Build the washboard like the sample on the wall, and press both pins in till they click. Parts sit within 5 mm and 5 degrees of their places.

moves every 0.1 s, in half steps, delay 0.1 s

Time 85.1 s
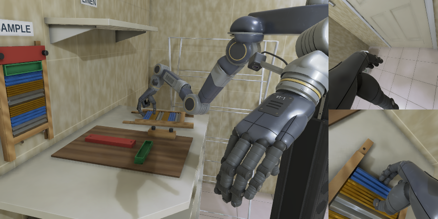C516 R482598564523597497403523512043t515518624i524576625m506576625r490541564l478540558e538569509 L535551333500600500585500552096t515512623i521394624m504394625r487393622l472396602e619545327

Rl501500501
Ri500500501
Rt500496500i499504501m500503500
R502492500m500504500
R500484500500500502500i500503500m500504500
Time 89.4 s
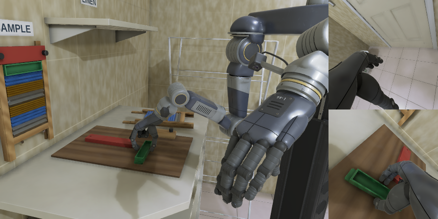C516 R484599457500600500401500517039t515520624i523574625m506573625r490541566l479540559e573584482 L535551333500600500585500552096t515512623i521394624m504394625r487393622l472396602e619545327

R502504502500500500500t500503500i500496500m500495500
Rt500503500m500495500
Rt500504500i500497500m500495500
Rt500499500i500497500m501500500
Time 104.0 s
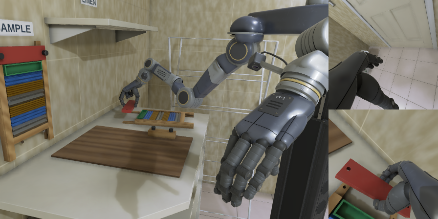C516 R456588564500600500400500507043t515517624i523575625m506575626r490542556l478542551e530562511 L535551333500600500585500552096t515512623i521394624m504394625r487393622l472396602e619545327

R504536511
R502520502
R502504500500500502500
hold
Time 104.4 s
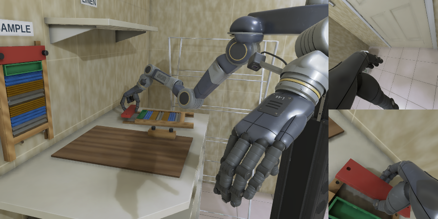C516 R456594567500600500401500512043t515517624i523575625m506575626r490542556l478542551e531563511 L535551333500600500585500552096t515512623i521394624m504394625r487393622l472396602e619545327

hold
R505508495502500500500
R505518493
R505520495
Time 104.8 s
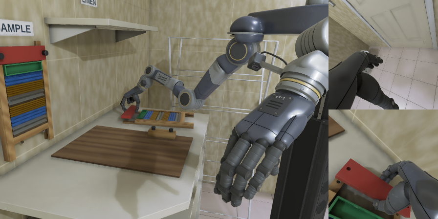C516 R457596567500600501401500512043t515517624i523575625m506575626r490542556l478542551e532564511 L535551333500600500585500552096t515512623i521394624m504394625r487393622l472396602e619545327

R504516499
R504512499
R504504499
R504500499
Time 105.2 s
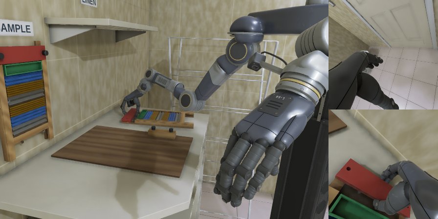C516 R457600566500600501401500512043t515517624i523575625m506575626r490542556l478542551e533565510 L535551333500600500585500552096t515512623i521394624m504394625r487393622l472396602e619545327

hold
hold
R502498500t500509499i500496500m500495499
R500498500t500501500i500499500m500499500
Rt500499500i500501500m500501500
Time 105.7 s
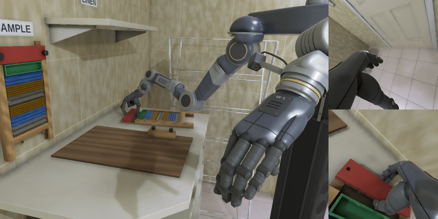C516 R457600566500600501401500512044t515517624i524576626m506575626r490542556l478542551e533565510 L535551333500600500585500552096t515512623i521394624m504394625r487393622l472396602e619545327

R500498500500498498500t500498500i500503500m500503500
R498494500498500490500t500497500i500504500m500504500
R498490500497500482500t500497500i500504500m500504500
R498486500496500474500i500502500r500500501l500500501
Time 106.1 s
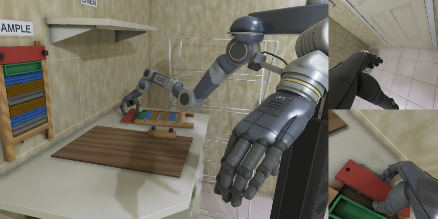C516 R457599567505600500401505512051t515513625i524579626m506579626r490542556l478542551e531564511 L535551333500600500585500552096t515512623i521394624m504394625r487393622l472396602e619545327

R500484500497500472500r500499502l501498503
R512486498499500480500r500498506l501497504
R526492498498500490500t500501500r500499504l500499504
R532496499l500500503
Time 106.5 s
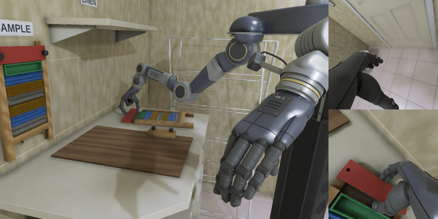C516 R458597566522598498403522511054t515512625i524581626m506581626r490541561l479539555e526557515 L535551333500600500585500552096t515512623i521394624m504394625r487393622l472396602e619545327

R530498497r500500502l500500503
R518498497
Rr500500502
Rm500499499r500500502
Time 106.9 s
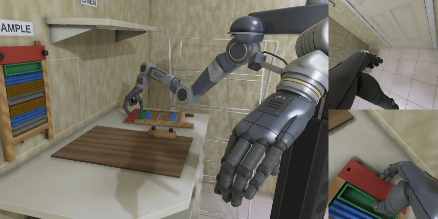C516 R463597566522597498403522511054t515513625i524582626m506582626r490541563l478539558e529559514 L535551333500600500585500552096t515512623i521394624m504394625r487393622l472396602e619545327

hold
R504496499t500504500i500500499r500500502l501500501
R502492500t500505500i500500499
R500484500t500505500i501500500
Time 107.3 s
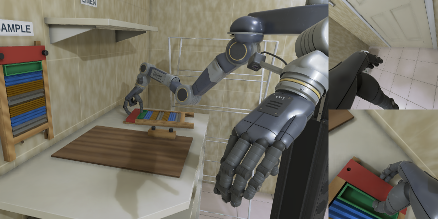C516 R463597566523597497403523511052t515515625i524582625m506582625r490540565l479539559e529559514 L535551333500600500585500552096t515512623i521394624m504394625r487393622l472396602e619545327

R502468498502500510500t500504500i500500501
R509454490504502522500t500504500
R529450467504512524500t500503499i499497500m500498500
R547452441504522524500t500502500m500497501
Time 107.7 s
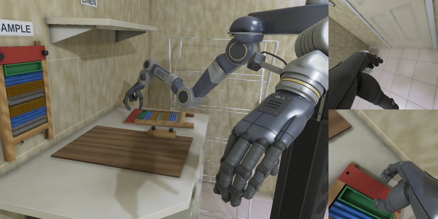C516 R464589564512599499402512514046t515520625i524582626m506581625r490541566l479539559e530561513 L535551333500600500585500552096t515512623i521394624m504394625r487393622l472396602e619545327

R558464425503526518500i500495500m500495500
R561478417500530510500i500495500m500495500
R562490412499532504500i500495500m500495500
R564498412500532500500t500503500i500499500m500499500
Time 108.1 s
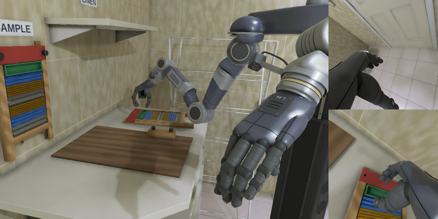C516 R475582548500600500406500534039t515521625i523576626m506575625r490541566l479539559e541574498 L535551333500600500585500552096t515512623i521394624m504394625r487393622l472396602e619545327

R564500414500532498500t501510498i500496499m500496499r500500498l500500499
R562500412498532498500t500499500i500498500m500498500r500499500l500499500
R562502412498532500500m500499500r500500501
R562502412498534500500l500500501
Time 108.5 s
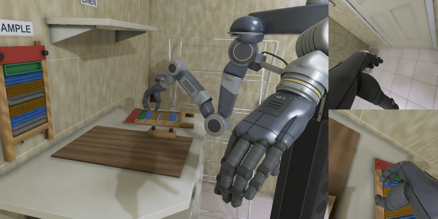C516 R489582528500600500417500556032t515525624i523572625m506572625r490540565l479539559e558582485 L535551333500600500585500552096t515512623i521394624m504394625r487393622l472396602e619545327

R562502412498532498500t500498500
R561502415500532498500
R559506419500532498500
R554510426498528498500
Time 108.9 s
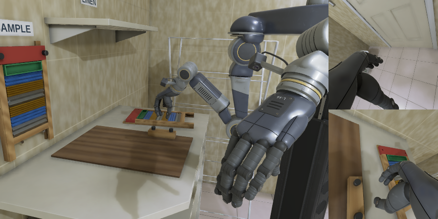C516 R503582509499600501434499575036t515521624i523572625m506572625r490540566l479539560e576584481 L535551333500600500585500552096t515512623i521394624m504394625r487393622l472396602e619545327

R541514444498520498500
R527516467500514498500
R511510484
hold
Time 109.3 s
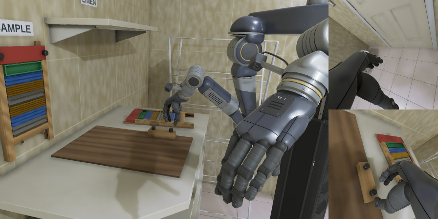C516 R511585498500600500445500583036t515521624i523572625m506572625r490540566l479539560e586582483 L535551332500600500585500552096t515512623i521394624m504394625r487393622l472396602e619545327

hold
hold
hold
R502500502
R502506502t500505500i500495500m500495500
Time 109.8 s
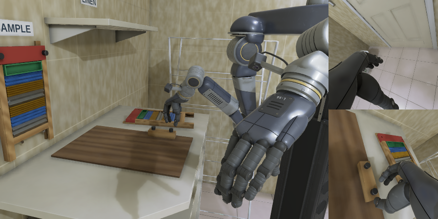C516 R510585498500600500445500583036t515521624i523572625m506572625r490540566l479539560e586582483 L535551333500600500585500552096t515512623i521394624m504394625r487393622l472396602e619545327

R501518504
R499528504t500505500i500495500m500495500
R501532504t500504500i500495500m500495500
R500528502t500504500i500495500m500495500
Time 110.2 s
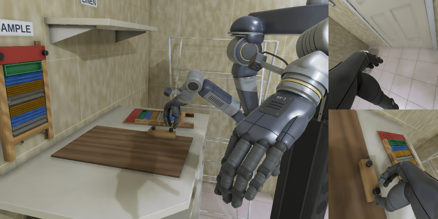C516 R510590498500600500444500583025t515527624i523567626m506567625r490541566l479539560e589582483 L535551333500600500585500552096t515512623i521394624m504394625r487393622l472396602e619545327

R500520502t500504500i500494500m500495500
R502510502t500504500i500494500m500495500
Rt500504500i500494500m500495500
Rt500504500i500494500m500495500
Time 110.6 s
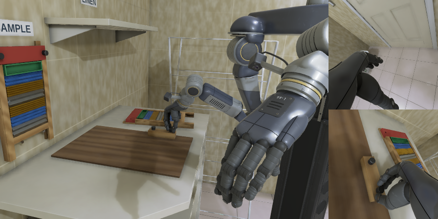C516 R510594498500600500445500583014t515531624i524560626m506560625r490541566l479539560e593581483 L535551333500600500585500552096t515512623i521394624m504394625r487393622l472396602e619545327

Rt500499500i500500499m500495500
Rt500505499i500497499m500499499
Rt501512497i499494498m500497498r500500498l500500498
Rt501515496i499492498m499496498r500500497l501500497
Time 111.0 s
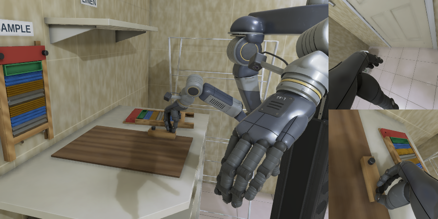C516 R510594498500600500445500583012t515531625i524558626m506558625r490541566l479539560e593581483 L535551333500600500585500552096t515512623i521394624m504394625r487393622l472396602e619545327

Rt501513496m499495498
Rt502513496i498492497m500494497r500500497l501501497
Rr500500497
R500500502l500500498
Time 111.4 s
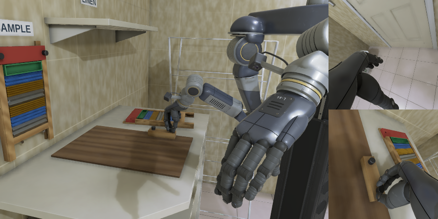C516 R510594498500600500445500583010t515533624i524558626m506558625r490540562l479540556e593581483 L535551332500600500585500552096t515512623i521394624m504394625r487393622l472396602e619545327

R501502504r500500497l500500498
hold
Rm499495498r500500497l500501498
Rt502514496m499494498l500501498
